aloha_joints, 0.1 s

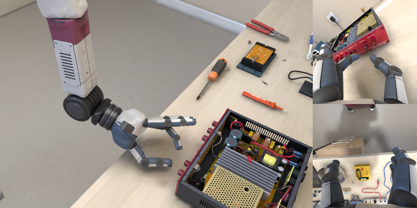R joints 152 11 71 105 -57 -72 -7, 510 25 149, 0 0 -100, 0 100 0, 126, tips 0 -75 145, 23 74 147, 0 74 147, -23 74 147. L joints 156 29 -16 121 -18 66 45, 679 468 45, 92 22 -33, -4 -79 -62, 26, tips 0 22 145, 23 -87 141, 0 -21 146, -23 -89 140. Torso joints 75. Camera 868 85 630, -37 60 -71, 82 57 5
[2.719, 0.512, -0.273, 2.109, -0.311, 1.154, 0.783, 0.20, 0.000, 0.022, 0.145, 0.023, -0.087, 0.141, 0.000, -0.021, 0.146, -0.023, -0.089, 0.140, 2.659, 0.184, 1.234, 1.827, -0.990, -1.261, -0.129, 1.00, 0.000, -0.075, 0.145, 0.023, 0.074, 0.147, 0.000, 0.074, 0.147, -0.023, 0.074, 0.147, 0.075]

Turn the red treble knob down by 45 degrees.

[2.765, 0.504, -0.313, 2.193, -0.303, 1.186, 0.762, 0.37, 0.000, 0.033, 0.145, 0.023, -0.099, 0.133, 0.000, -0.032, 0.147, -0.023, -0.100, 0.131, 2.657, 0.183, 1.233, 1.824, -0.991, -1.261, -0.131, 1.00, 0.000, -0.075, 0.145, 0.023, 0.074, 0.147, 0.000, 0.074, 0.147, -0.023, 0.074, 0.147, 0.075]
